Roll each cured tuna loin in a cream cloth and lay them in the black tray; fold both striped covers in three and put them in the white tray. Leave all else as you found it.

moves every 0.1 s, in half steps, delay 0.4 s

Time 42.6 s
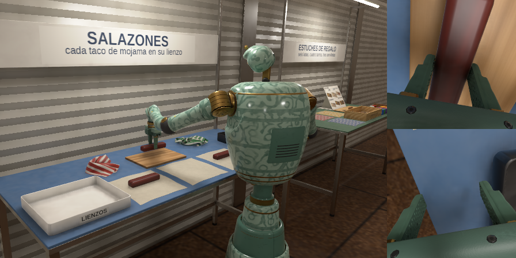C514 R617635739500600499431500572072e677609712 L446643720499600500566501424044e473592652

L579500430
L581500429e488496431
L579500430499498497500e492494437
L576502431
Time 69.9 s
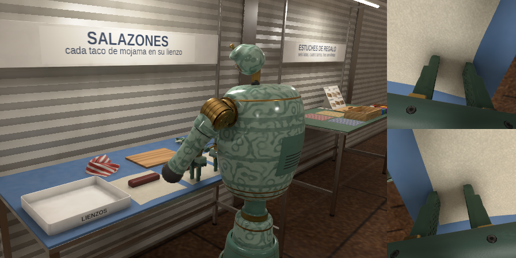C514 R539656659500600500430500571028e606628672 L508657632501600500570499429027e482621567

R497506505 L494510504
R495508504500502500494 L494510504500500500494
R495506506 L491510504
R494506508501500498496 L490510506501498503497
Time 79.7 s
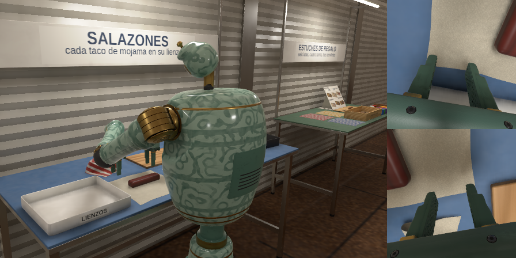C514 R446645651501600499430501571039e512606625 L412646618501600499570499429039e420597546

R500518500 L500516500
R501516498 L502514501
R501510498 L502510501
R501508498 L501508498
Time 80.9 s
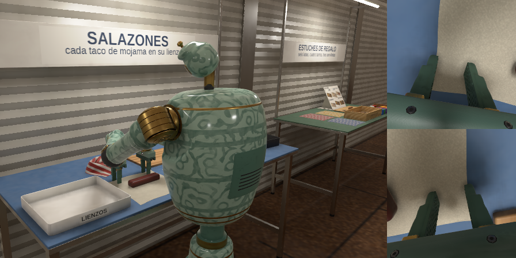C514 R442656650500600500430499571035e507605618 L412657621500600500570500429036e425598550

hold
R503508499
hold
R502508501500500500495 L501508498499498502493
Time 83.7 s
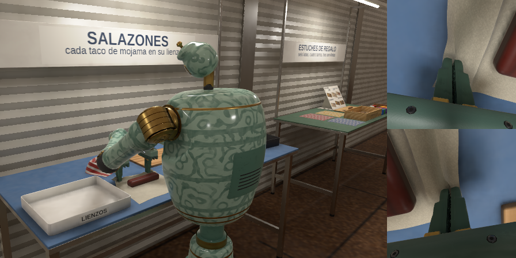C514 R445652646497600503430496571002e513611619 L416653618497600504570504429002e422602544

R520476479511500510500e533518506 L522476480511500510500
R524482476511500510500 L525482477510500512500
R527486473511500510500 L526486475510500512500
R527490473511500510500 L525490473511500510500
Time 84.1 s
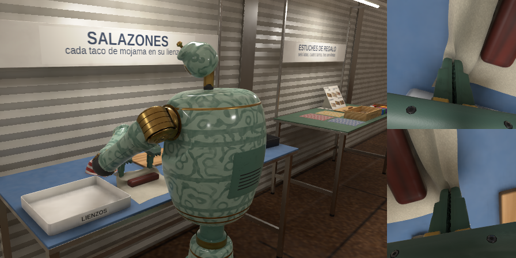C514 R448644643489599510431485570002e520616619 L419645614490599511570515430002e419604537

R524496476511500510500 L524496476511502510500
R520502479511500510500 L522504480508502511500
R520508479511500510500 L519508481508500511500
R521512481512500508500 L520514479509500509500
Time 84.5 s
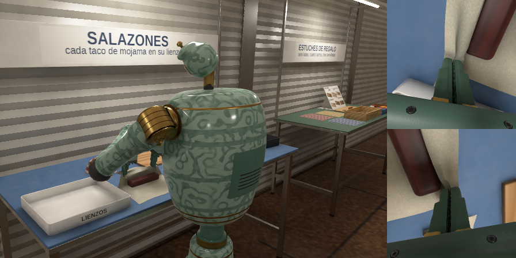C514 R453641638482597518432475569002e526619619 L424642609482597518568525431002e418605532

R521520481512500511500 L520520479511500513500
R519524481513500514500e547528452 L519524481513500514500
R512516486511500510500 L513514489511500510500
hold
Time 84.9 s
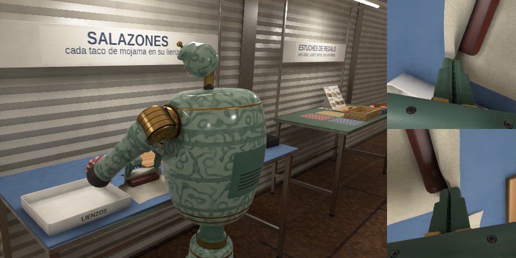C514 R457641633475593525435464567002e534625614 L428643605475594525566535433002e418609526

L500500500
hold
hold
hold
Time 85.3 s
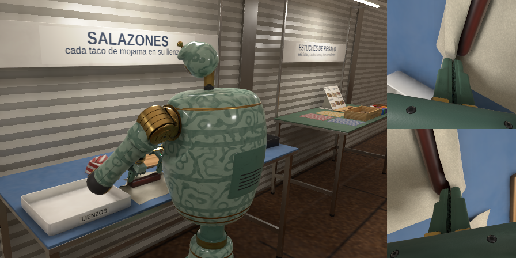C514 R461645630468589533438454563002e542630605 L431646602468589533562546437002e420613519

R506502496500500500513 L505504496500500500513
R509506491500500500528 L509508491500500500528
R511508488 L511508488
R513506489 L513506489
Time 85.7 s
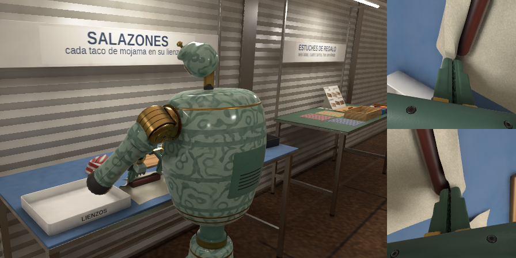C514 R460645630468589532438455563002e542630605 L431646602468589533562545436002e420613519

R513506489 L513504489
R513504489500500500504 L513504489500500500504
R512502486 L511502488
R512502486 L512502486
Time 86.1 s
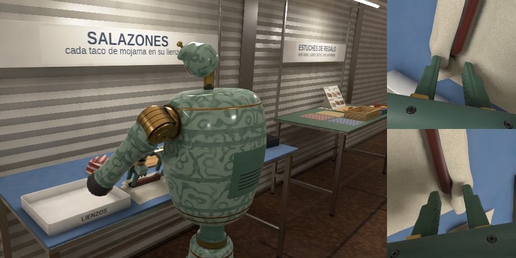C514 R462647629468589532438455564030e544631604 L433648600468589533563546437030e421613518

R514502487 L514502485
R516500486500500500503 L516500486498500499503
R518498482497500496500e510500507 L518498482496500498500
R520496479493500492500 L522496480494500495500
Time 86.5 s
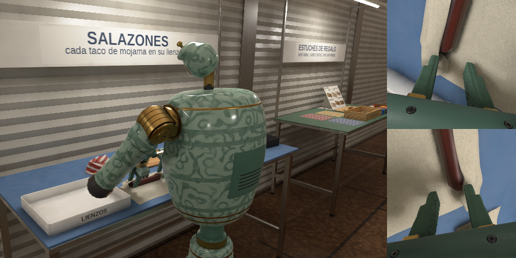C514 R465647626468589532438455564034e547632602 L435648597468589533563546437034e421614516

R523494478491500491500 L523494478491500491500
R523492478493500492500 L523492478491500491500
R514494485496500495500 L514494485
hold
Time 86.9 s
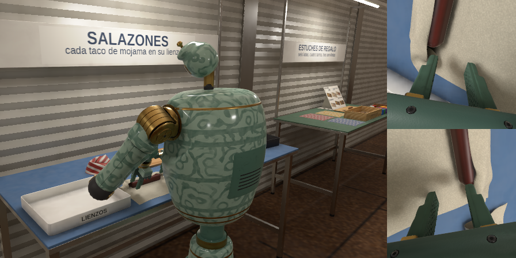C514 R468647622470590531437456564037e549632601 L439648594469590531563544436037e423616514

hold
hold
hold
R524508476489500490500 L520508479489500490500
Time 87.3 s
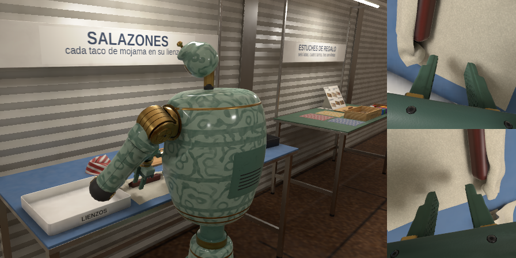C514 R472646619473593527435462566037e550632604 L443647590474593527565538434037e424617514

R543516455479500480500e507492539 L538516457479500480500
R546518450476500476500e505486556 L543518452476500476500
R542520454474500476500e500476570 L537518458476500476500
R534518464475500474500e493472571 L528518467475498474500
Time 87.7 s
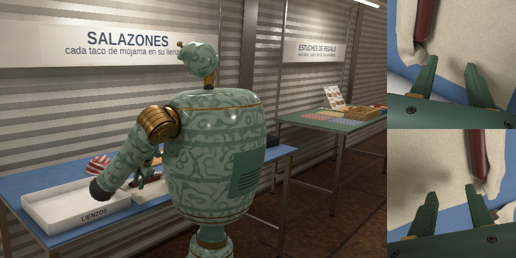C514 R473646618474593526435463566037e550632605 L443647590474593526565537434037e424617514

R525516477477500475500e488474554 L521516477476498476500
R513516489483500485500e495488522 L511514488485500486500
R506516496 L505514496
R504514497 L501514498
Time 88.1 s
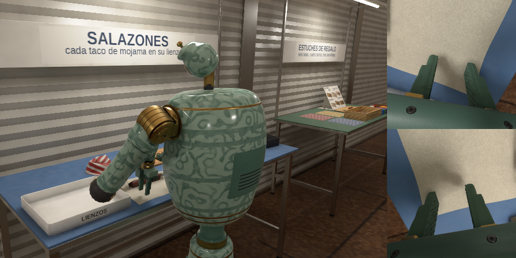C514 R482651608491599509430487571037e551629615 L452651580491599509569513429037e424617513

R501512498 L501514498e515514492
R501514498 L500514500
R500512500 L500512500
R500506500
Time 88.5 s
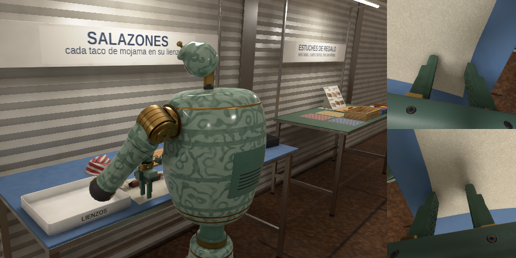C514 R484654606500600500430500571037e550626621 L453655578500600500570500429037e424617514

L500508500
hold
hold
R500508500
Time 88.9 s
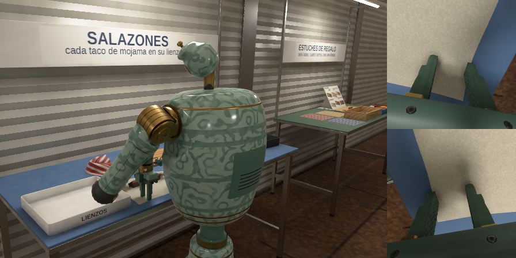C514 R484656606500600500430500571037e551627618 L454657578500600500570500429037e426618513

R500508500500500500495 L500508500500500500495
hold
hold
hold
R499508502501500498494 L499508502502500501494
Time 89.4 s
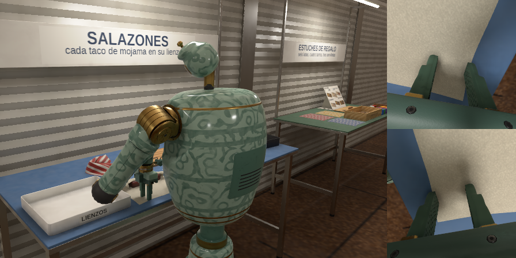C514 R484656606500600500430500571035e551627618 L454657578500600500570500429037e426618513

hold
R498508504500500500494 L497508501499500502494
L496508503
R498508504500500500494 L495508504500500500494
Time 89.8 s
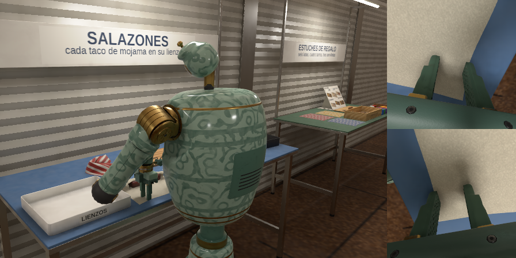C514 R484656606500600500430500571027e551628618 L454657578501600500570500429027e426618513

R495508504 L494508504
R495508506501502498494 L494508504500500500494
R495508506 L493508505
R496508507500500500497 L493508505501498503496
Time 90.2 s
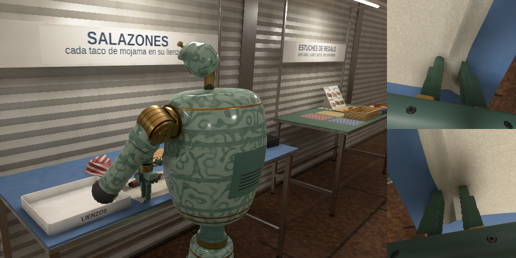C514 R484656606500600500429500571017e551627618 L453657578500600500570500429016e426618513

R494508508 L493508505
R494508508 L493508505
R493508510 L489508508
R493508510 L489508508
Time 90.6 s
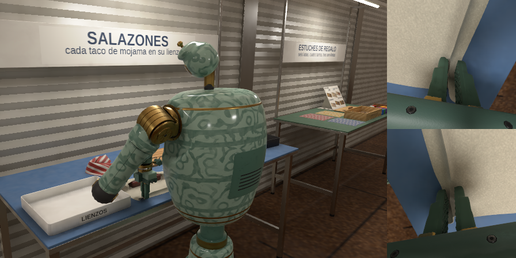C514 R483656607500600500430500571006e550627618 L452657579501600500570500429006e426618514

R495508509 L493508505
hold
hold
hold
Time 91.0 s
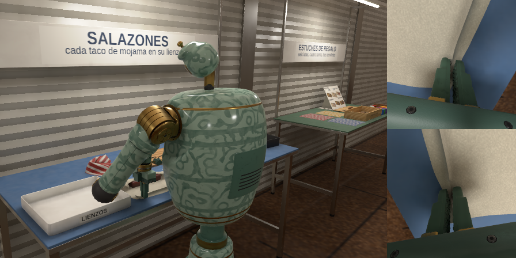C514 R482656608500600499430500571006e549627618 L451657580500600500570500429006e426618514

R496492507504500502500 L494494504
R493478510 L493478505503500504500
R489464512504500502495 L493466510504500505495
R487458511504500505500 L492460512
R483454516 L486454515503500504500
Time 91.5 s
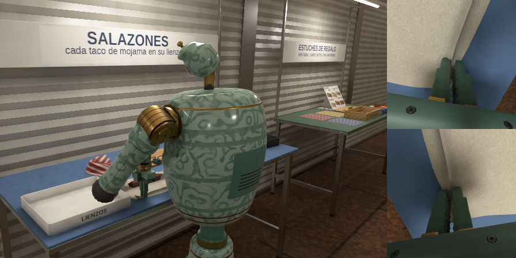C514 R481656608500600499430500571006e549627618 L451657581500600500570500429006e426618515

R480454521503500504500 L481452519503500504500e462458526
R476454526504500502500 L476454524503500504500e464456526
R474456525504500502500 L473456527504500502500
R472462528500500500500 L472462528501500498500
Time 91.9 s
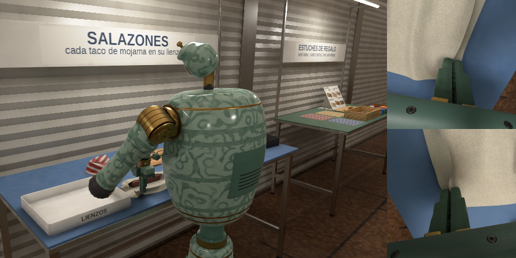C514 R479649611498600503430497571002e546624624 L449650583498600502570503429002e422614517

R471468530496500498500 L472468528497500496500
R470472532495500497500 L472472533496500495500
R470476532495500497500 L471476535496500495500
R469482534495500497500 L469482534497500496500
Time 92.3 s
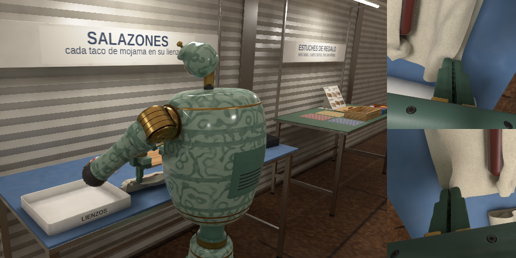C514 R474640616496600505430493571002e539615634 L444640588495600505570507429002e415606523

R469488534496500495500 L468488531497500496500e493476523
R471496530494500495500 L471496530494500495500
R471502530494500495500 L471502530492500494500
R471508530493500492500 L472508528493500492500
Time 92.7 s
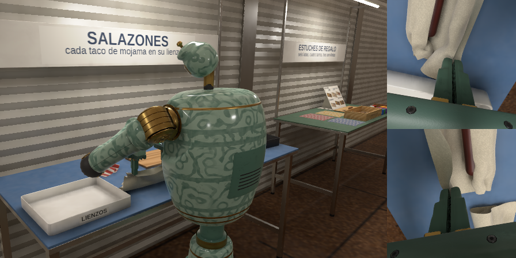C514 R468634623498600502430498571002e533609639 L438634595499600502570502429002e412599529

R473512527493500492500 L473510527493500492500
R476514526493500492500e471484494 L474514525493500492500
R476518524493502492500e472484493 L476518524493500492500
R476524524490502493500e466490483 L476524524491500491500
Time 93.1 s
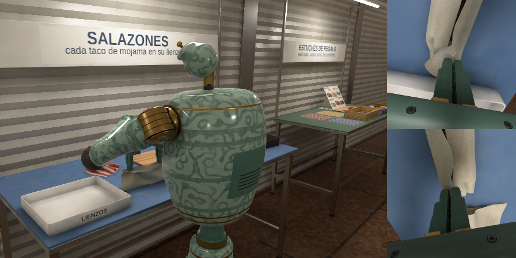C514 R461632630503600497430504571002e527606639 L431633601503600497570496429002e412595535

R480532521488500492500e465496473 L477530522489500490500
R486538515489500490500e462498469 L483536516489500490500
R490542511490500488500e464496466 L488540510491500491500
R496540503493500492500e474502468 L496540503492500494500
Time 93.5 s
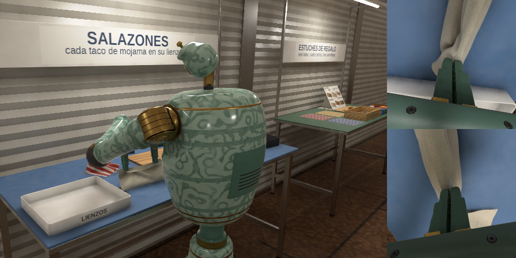C514 R456636636510599491431513571002e520602637 L426637607510599491569486429002e415595541

R501536498496500495500e482506473 L501536498494498495500
R504532497496500495500e489506478 L504532497496500495500
R505528498496500495500 L504528497497500496500
R504516497 L501516498496500498500
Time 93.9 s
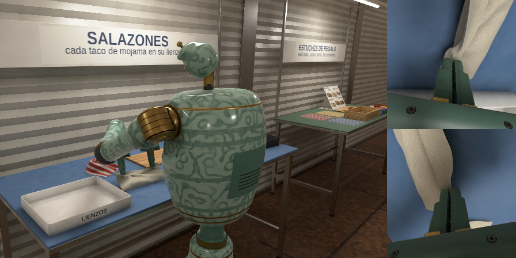C514 R452644639518597482432525569002e512601631 L422644611518597483568475431002e420595548

R501506498
L501500498
L503500499
hold
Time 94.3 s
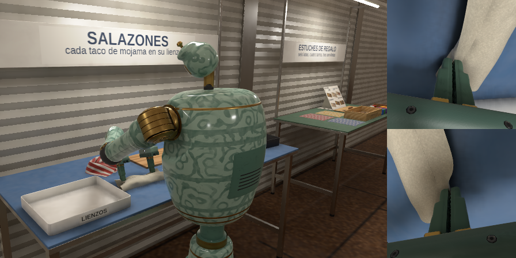C514 R452651639521595478433531568002e509601626 L422652611522595479567470432002e424596551

hold
hold
R500500500
hold
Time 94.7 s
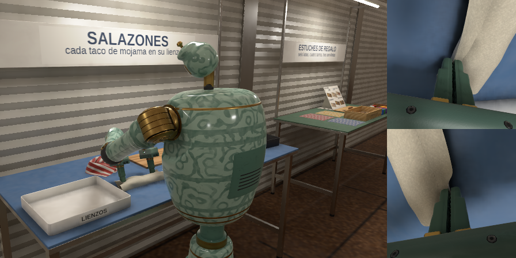C514 R452652639521595478433531568002e509602626 L422652611522595478567469432002e424596552

hold
R495502506505500503513 L493502505504500505513
R488504514510500507528 L487504511509500509528
R486504515511500510500 L486504515511500510500
R484502514510500512503 L485502517511500510503
R482500518510500512500 L482500518512500511500
R480498521512500511503 L479496519511500513503
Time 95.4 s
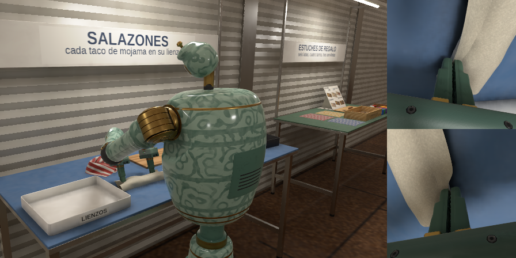C514 R452652639521596479433529568013e509602626 L422653611520596479567471432012e424596552

R481496519514500512500 L479494519513500514500
R483490516513500514505 L483490516513500514505
R491476509511500513500 L492476507511500510500
R499460502509500509504 L499460502509500509504
